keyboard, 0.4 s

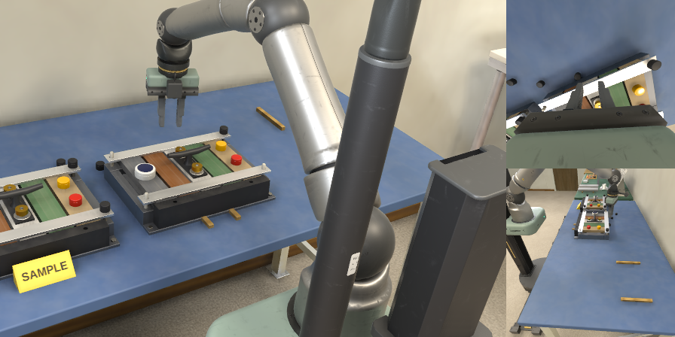R -110 704 1324, 0 100 0, 97 0 23, 28. Base. Camera 1592, 6 52 85, 99 -11 0

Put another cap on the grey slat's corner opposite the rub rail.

> a28 f25 s12 q16 z3
